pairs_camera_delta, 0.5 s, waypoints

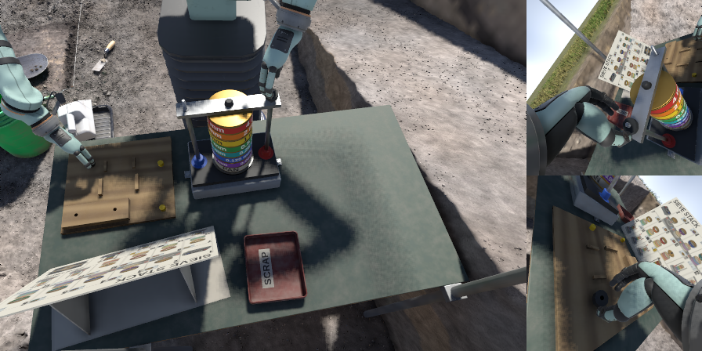R -508 -51 921, -4 46 89, 77 58 -27, 41, tips 12 13 104, 18 66 105, 3 67 105. L 18 -195 681, -4 46 89, 39 -81 44, 42, tips 13 -12 104, 18 -67 105, 3 -67 105. Base. Camera 1587, 4 -46 -89

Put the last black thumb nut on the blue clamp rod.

R: position x=+2 y=+3 z=+3 rotation rx=-0.2 ry=-0.1 rz=+0.2 grip=-1 thumb thumb_x=+0 thumb_y=+1 thumb_z=+0 index index_x=+0 index_y=+0 index_z=+0 middle middle_x=+0 middle_y=-1 middle_z=+0 | L: position x=+1 y=+0 z=+0 rotation rx=-0.1 ry=+0.0 rz=+0.1 grip=+1 thumb thumb_x=+0 thumb_y=+0 thumb_z=+0 index index_x=+0 index_y=+1 index_z=+0 middle middle_x=+0 middle_y=+0 middle_z=+0 | base forward=+0 left=+0 turn_left=+0.0
